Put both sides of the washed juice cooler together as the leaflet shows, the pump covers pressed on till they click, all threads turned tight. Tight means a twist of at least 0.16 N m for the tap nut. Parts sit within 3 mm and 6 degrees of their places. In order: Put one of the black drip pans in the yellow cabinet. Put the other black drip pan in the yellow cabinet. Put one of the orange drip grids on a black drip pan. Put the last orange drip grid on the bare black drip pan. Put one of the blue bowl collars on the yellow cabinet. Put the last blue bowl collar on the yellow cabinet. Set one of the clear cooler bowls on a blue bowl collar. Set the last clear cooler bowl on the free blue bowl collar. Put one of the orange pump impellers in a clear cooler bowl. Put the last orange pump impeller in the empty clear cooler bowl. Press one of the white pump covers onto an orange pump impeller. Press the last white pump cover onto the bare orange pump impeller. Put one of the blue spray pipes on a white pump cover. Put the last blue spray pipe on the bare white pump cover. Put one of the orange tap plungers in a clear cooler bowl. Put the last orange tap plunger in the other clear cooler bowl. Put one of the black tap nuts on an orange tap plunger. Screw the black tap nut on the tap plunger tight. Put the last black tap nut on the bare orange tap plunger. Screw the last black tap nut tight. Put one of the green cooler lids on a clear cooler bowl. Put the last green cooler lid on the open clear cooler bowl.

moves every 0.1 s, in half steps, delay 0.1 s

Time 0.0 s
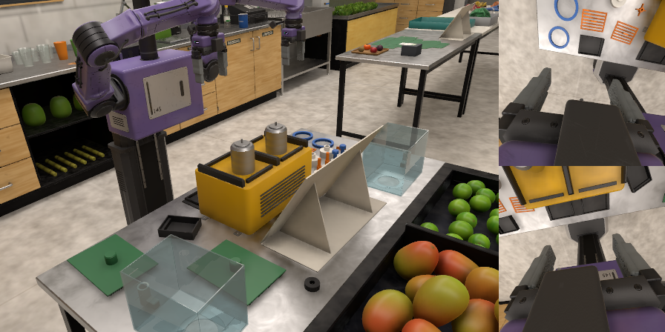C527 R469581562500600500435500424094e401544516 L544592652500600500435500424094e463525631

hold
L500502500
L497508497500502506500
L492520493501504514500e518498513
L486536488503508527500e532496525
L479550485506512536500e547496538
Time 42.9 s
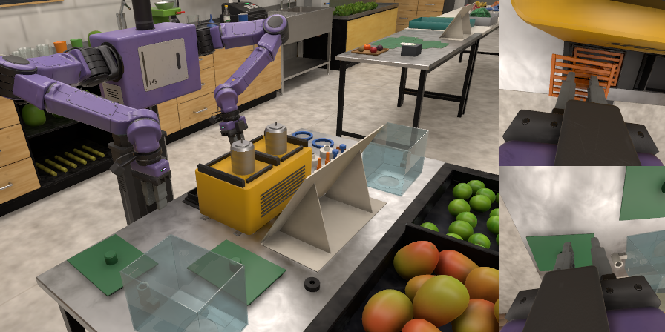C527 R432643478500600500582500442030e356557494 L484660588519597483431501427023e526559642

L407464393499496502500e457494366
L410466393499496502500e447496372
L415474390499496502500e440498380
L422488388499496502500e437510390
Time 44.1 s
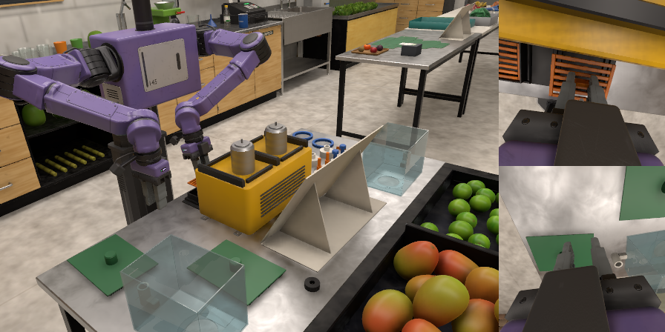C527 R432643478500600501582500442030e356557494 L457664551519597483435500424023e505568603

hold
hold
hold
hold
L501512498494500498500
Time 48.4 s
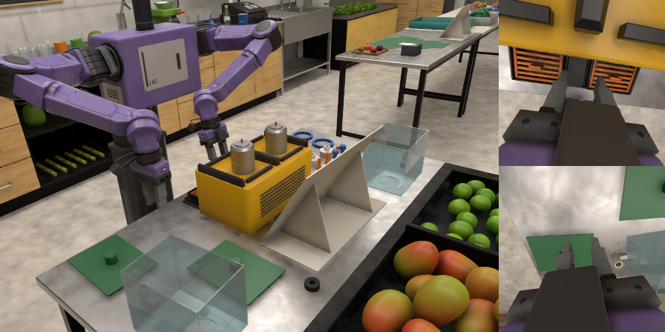C527 R432643478500600501582500442030e356557494 L474657570516598485432500426044e521558627

L594496618512508510500e543490664
L597500618512508510500e528494670
L597502618512510510500e511500668
L599502615512510510500e497502669
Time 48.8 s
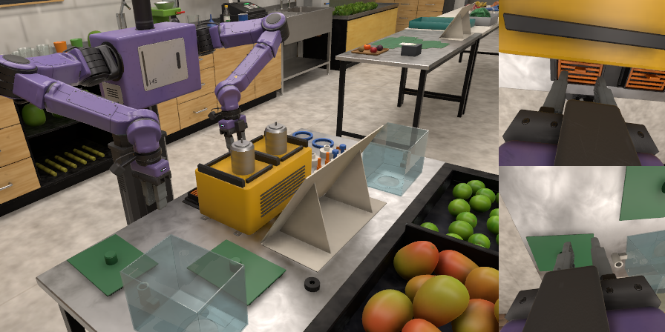C527 R432643478500600501582500442030e356557494 L489656588509599490429500430044e527557653

L600502610512510510500e484508663
L606502607512510510500e471512650
L610504603512510510500e463520637
L614504598513510509500
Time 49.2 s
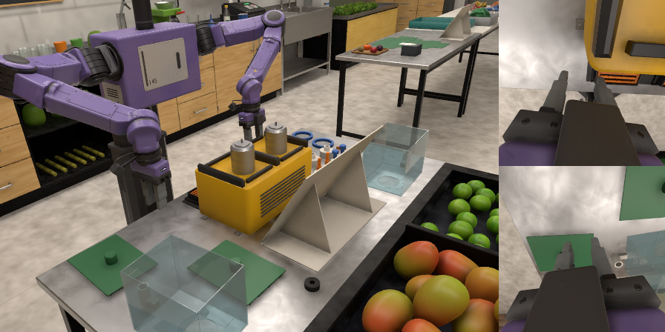C527 R432643478500600501582500442030e356557494 L505656604504600495425500434044e525558678

L616504595513508509500
L622504592513508509500
L626504587515508510500
L629504583515510510500
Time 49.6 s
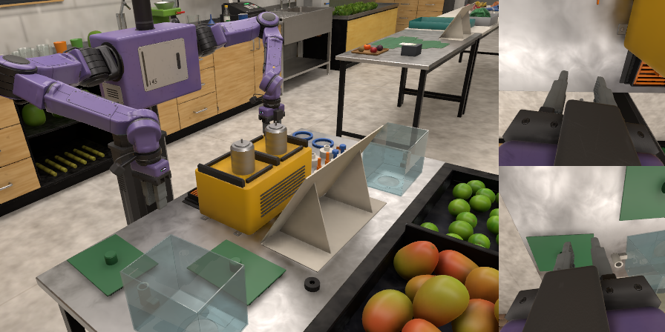C527 R432643478500600501582500442030e356557494 L524657618498600502422500437044e519561691

L631504578513510509500
L632504577513510509500e503504497
L632506574512510508500e510502482
L630508575512510508500e516502472
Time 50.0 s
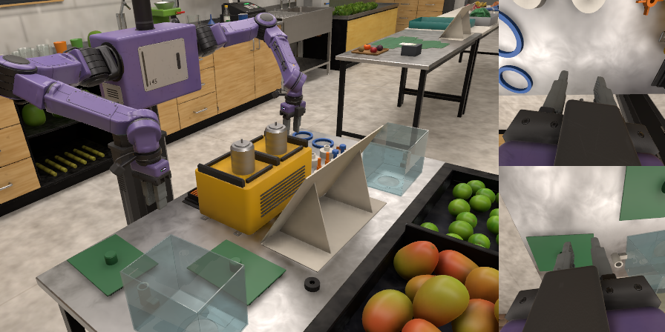C527 R432643478500600501582500442030e356557494 L544657630493599509419500442044e519562692

L630514575512508508500e522504459
L629520574510508506500
L621532568
L608540559507504501500
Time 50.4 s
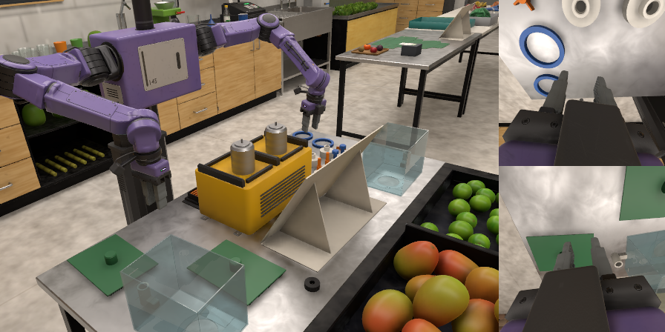C527 R432643478500600500582500442030e356557494 L564660641489598515416499446044e522563685

L586546548
L559548533
L536542520
hold
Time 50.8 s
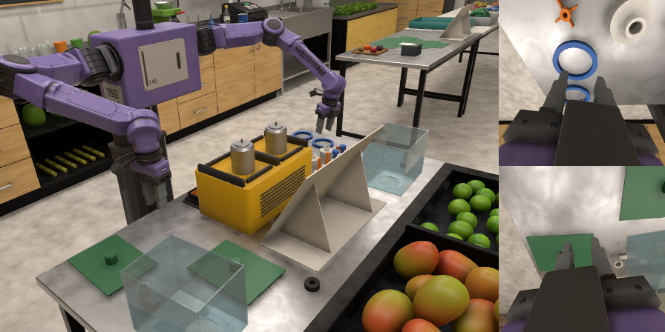C527 R432643478500600500582500442030e356557494 L577666648488598518416500446044e526567676

hold
hold
hold
L500502500500500500540
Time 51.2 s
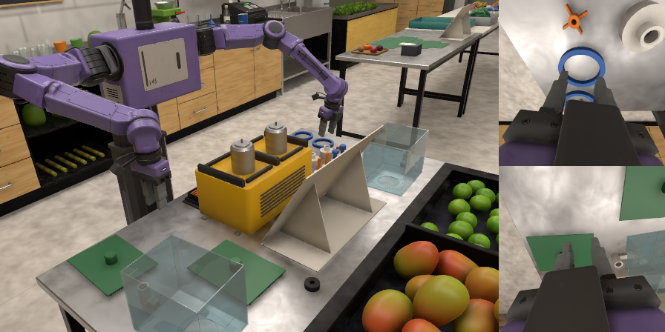C527 R432643478500600501582500442030e356557494 L579669649489598518415500447044e526568675

L500502500500500500540
L500500500500500500540
L500500500500500500540
L500500500500500500540
L500500500500500500540
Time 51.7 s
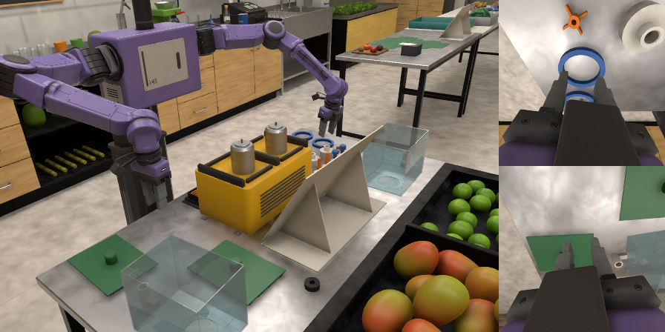C527 R432643478500600501582500442030e356557494 L579669649489598518415500447055e526568675

L500500500500500500539
hold
hold
hold
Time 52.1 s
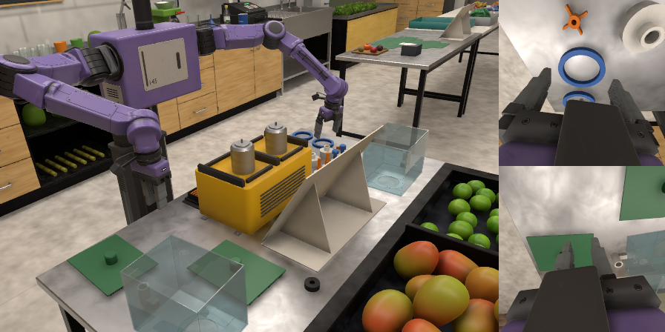C527 R432643478500600501582500442030e356557494 L579669649489598518415500447094e526568675

hold
L504506493
L509518487
L512534484
L509550487500502500500
L506554490
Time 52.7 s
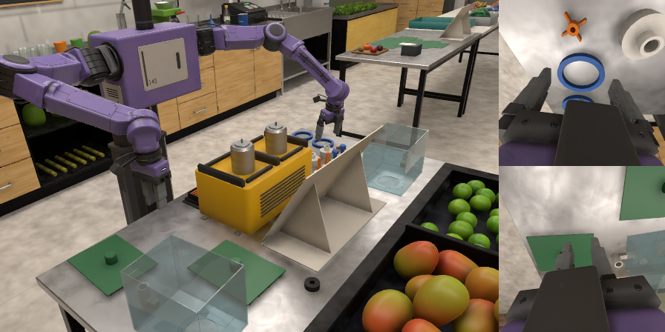C527 R432643478500600501582500442030e356557494 L580673647489598518415500447094e527571670

L501550496
L500538500
L496530505
L494520510
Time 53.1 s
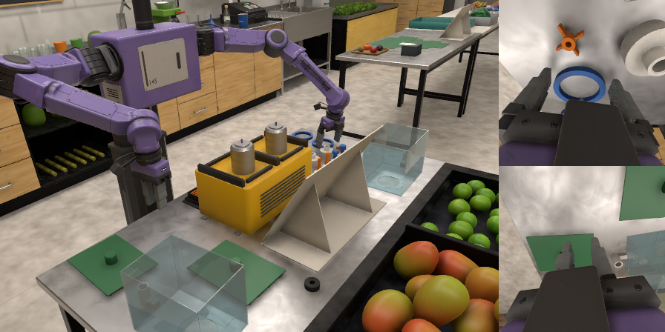C527 R432643478500600501582500442030e356557494 L580680646489598518415500447094e527575667

L490512515
L490506515
hold
hold
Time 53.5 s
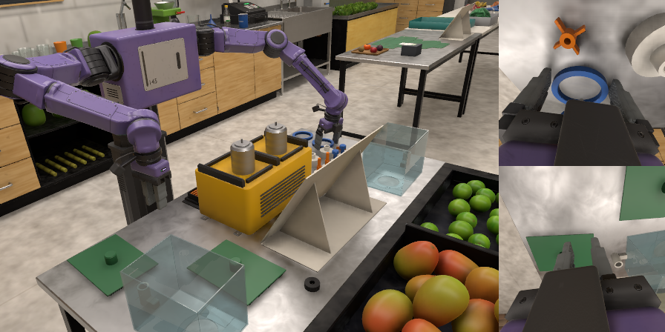C527 R432643478500600501582500442030e356557494 L579682648489598518415500447094e527575668

hold
hold
L499500502500500500460
L499500502500500500460
L502500501500500500460
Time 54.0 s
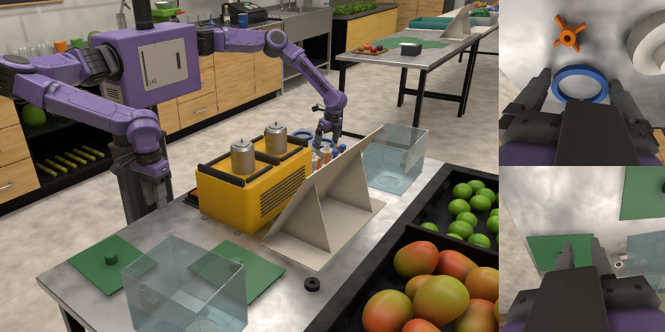C527 R432643478500600501582500442030e356557494 L579682648489598518415500447092e527575669

L502500501500500500490e499506504
L500494500500500500490
L498478499500500500490
L492456493
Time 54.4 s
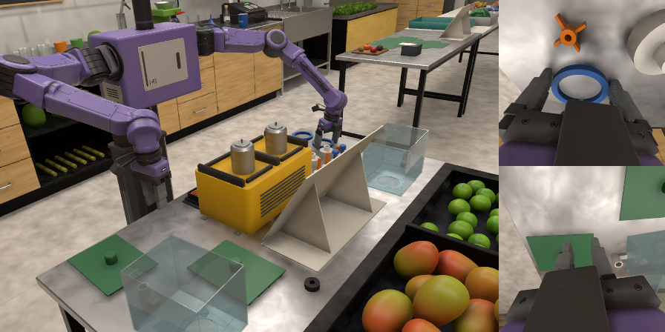C527 R432643478500600501582500442030e356557494 L579682649489598518415500447091e527575670

L479428485
L463408473
L445396460500502500500e483438559
L431390451502504501500e478446563
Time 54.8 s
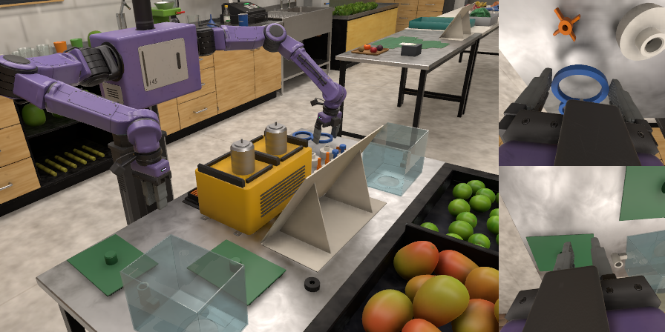C527 R432643478500600501582500442030e356557494 L576671646490598517415501447091e525566677

L424390445e477452554
L421390442500506503500e478460547
L418392439
L418392439500506503500
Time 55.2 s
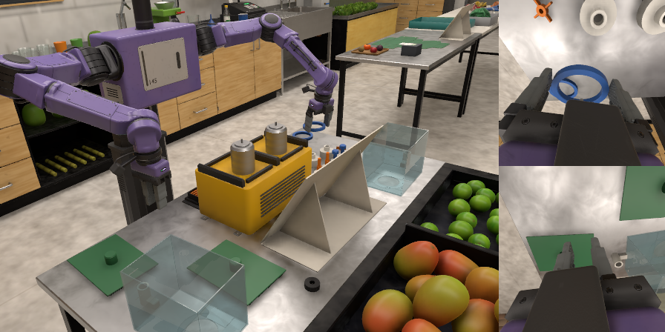C527 R432643478500600501582500442030e356557494 L564654638490598518414501449091e522559686

L416392438
L416394438502506501500
L413398436
L407406433502506501500e495464493
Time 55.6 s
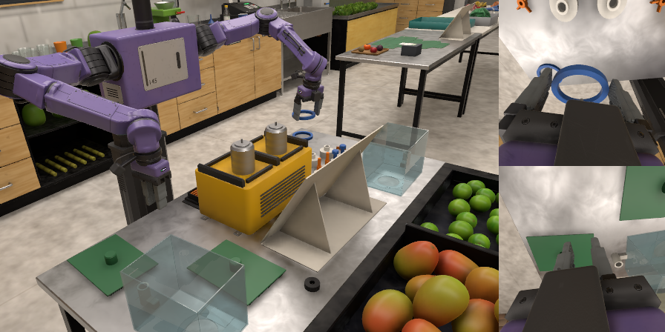C527 R432643478500600501582500442030e356557494 L551637628491598518412501452091e520554688

L403416429
L398430425502506501500
L395444423
L400464427
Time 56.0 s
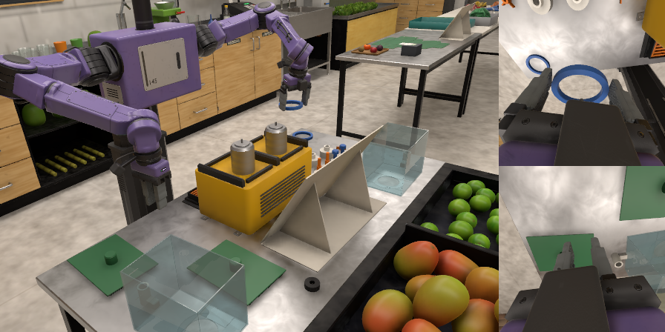C527 R432643478500600501582500442030e356557494 L536625617492598519411501454091e520547684

L412490437500502503500e510470448
L431512451
L454530468
L474534481
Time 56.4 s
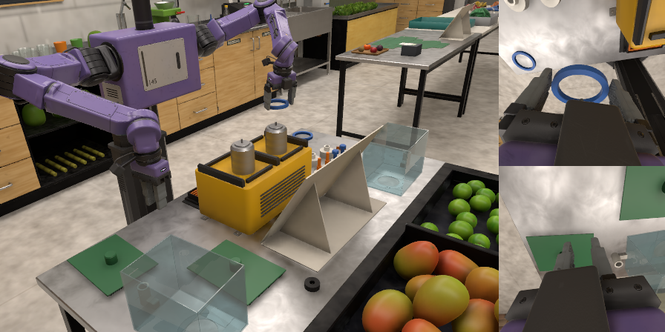C527 R432643478500600501582500442030e356557494 L523623608491598519411501455091e521543676

hold
L495514496
L498504499
hold
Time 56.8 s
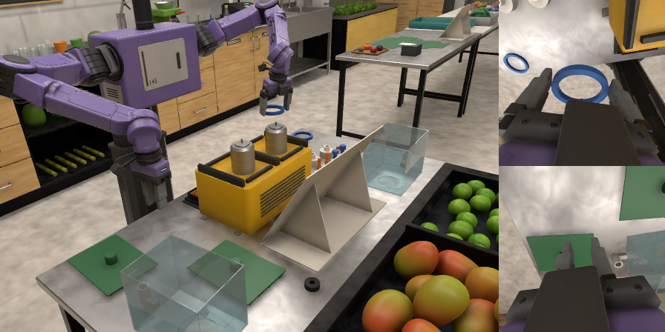C527 R432643478500600501582500442030e356557494 L521627606491598519411500455091e522544675

hold
B503500500
B513500500
B528500500
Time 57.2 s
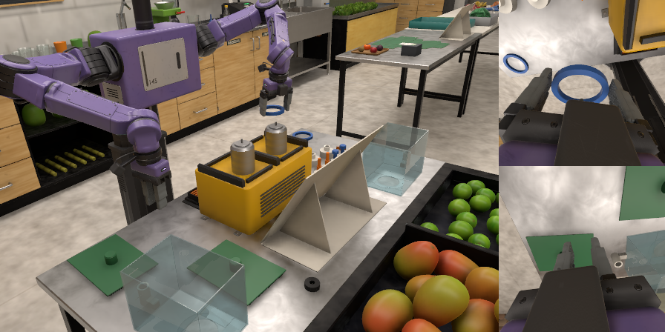C527 R433642477501600500582500442030e357557493 L522626606491598519410500455091e523544673

B543500500
B552500500
B556500500
B552500500
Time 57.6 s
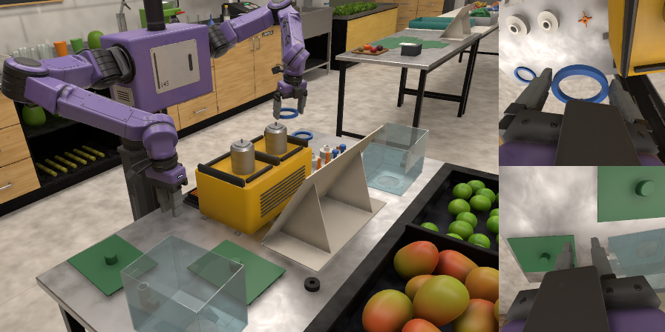C527 R449643463500600501581500442030e372557480 L538627592490598519410500455091e538544660

B543500500
B528500500
B513500500
hold
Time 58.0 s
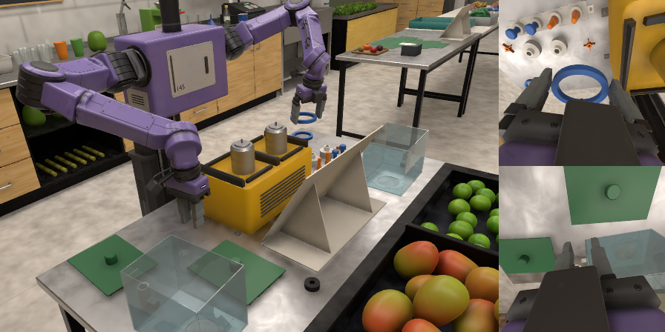C527 R459643455500600501581501442030e382557471 L548627583490598519410500455091e548544652

hold
L497498503498500499500
hold
hold
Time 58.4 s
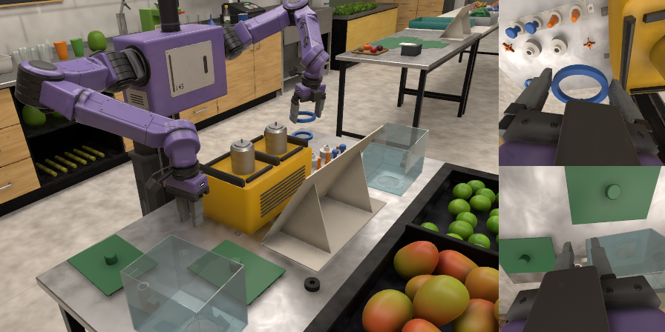C527 R458643455500600500581500442030e382557471 L547627584491598518410500455091e548544652

hold
hold
L497496500
L492488491
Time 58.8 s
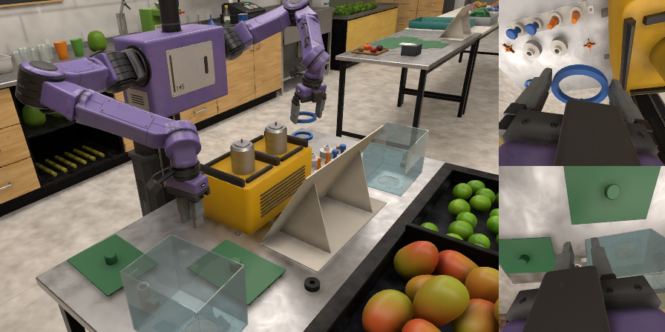C527 R458643455500600501581500442030e382557471 L547627584491598518410500455091e548544652

L484476481
L472456465
L458440451
L446430437e490452444
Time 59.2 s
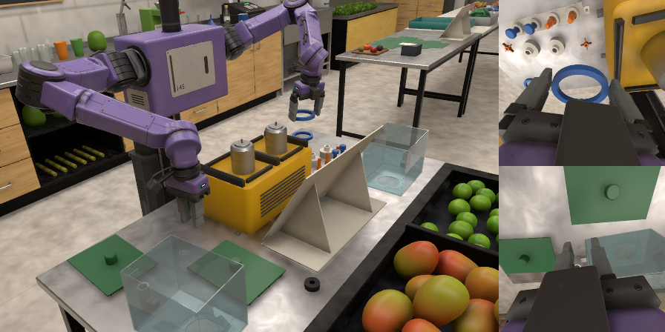C527 R458643455500600501581500442030e382557471 L544621580491598518410500456091e547540649

L438428425e488450431
L428436415e486450419
L425444406e482452408
L422458404e479458402
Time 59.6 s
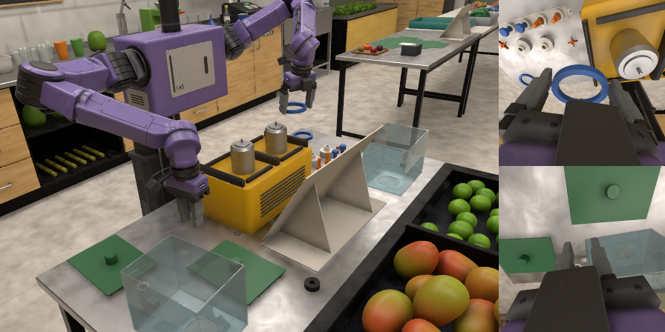C527 R458643455500600500581500442030e382557471 L533611567491598519410501455091e545531637

L425470409e479470405
L435492423e482484416
L450512438e489498430
L469530460e498508451
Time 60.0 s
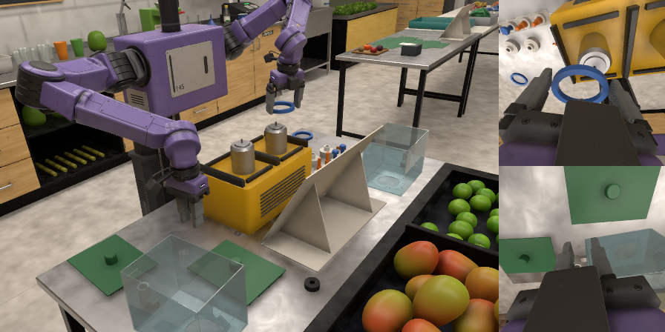C527 R458643455500600501581500442030e382557471 L522608555491598519410501456091e542528622

L483536477e502514467
L492528491
L497516497
hold
